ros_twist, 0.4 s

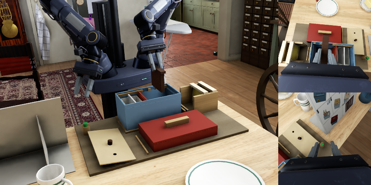R 492 -391 949, 26 -50 -83, -80 -59 10, 40. L 553 -73 1002, 55 -8 -83, -14 -99 0, 21. Camera 1518 -647 1364, -83 41 -39, 47 88 -7

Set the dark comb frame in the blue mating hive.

right_twist: {linear: {x: 0.000, y: 0.000, z: 0.000}, angular: {x: 0.00, y: 0.00, z: 0.00}}
right_gripper: {position: 0.040}
left_twist: {linear: {x: 0.001, y: 0.000, z: -0.153}, angular: {x: 0.02, y: 0.02, z: 0.00}}
left_gripper: {position: 0.011}
